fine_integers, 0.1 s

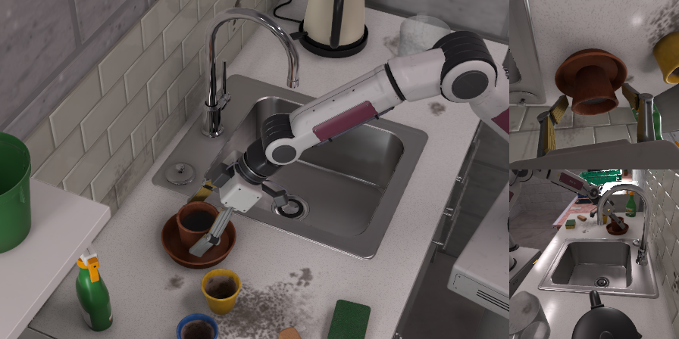R 592 473 966, 45 37 -81, -63 77 0, 116. Camera -102 1331 2241, 38 -59 -71, -83 -56 2
59177,47316,96648,-8562,23933,2768,11633

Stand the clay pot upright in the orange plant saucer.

57760,46150,99842,-8563,23933,2768,11629
